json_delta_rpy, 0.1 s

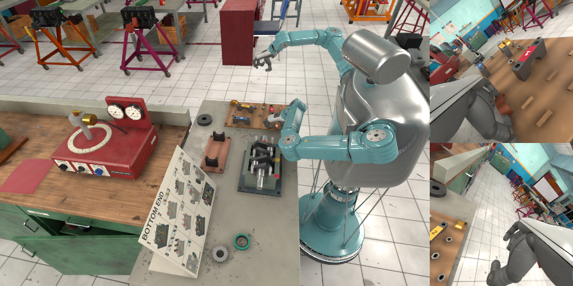R 498 -457 203, 0 0 -100, 89 -45 0, 32, tips 16 14 108, 16 79 109, 6 44 74. L 398 -178 -4, -1 -9 -100, -99 15 0, 26, tips 16 -19 106, 17 -75 107, 6 -44 69. Base. Camera 434 907 938, 20 -69 -70, -98 -21 -7

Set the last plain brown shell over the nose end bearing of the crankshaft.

{"right": {"grip": 0.34}, "left": {"position": {"x": 0.0, "y": 0.0, "z": 5.0}, "grip": 0.11, "middle": {"middle_x": 0.0, "middle_y": 0.0, "middle_z": -1.9}}}
